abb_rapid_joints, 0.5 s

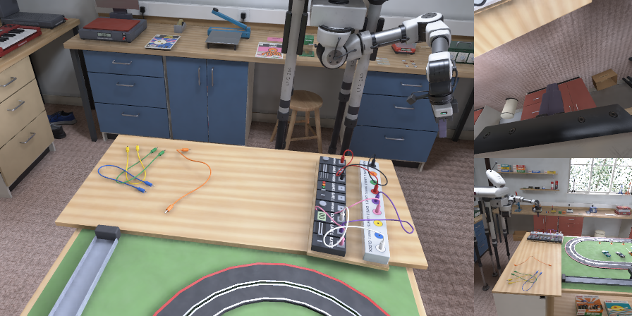R joints -100 109 89 114 92 87 82, 578 369 248, 3 34 -94, -99 11 1, 0. Torso joints 672. Base. Camera 1732 -156 890, -80 -11 -58, -16 99 2
MoveAbsJ [-100.3,108.6,88.8,114.3,92.4,86.6,81.7], vmax, fine, tool0;
g_MoveTo 0.0;
Set_torso [671.6];
Set_base [0.0,0.0,0.0];

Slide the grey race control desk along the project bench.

MoveAbsJ [-84.0,108.3,91.7,98.4,83.9,93.2,42.5], vmax, fine, tool0;
Set_base [0.1,-0.1,0.0];
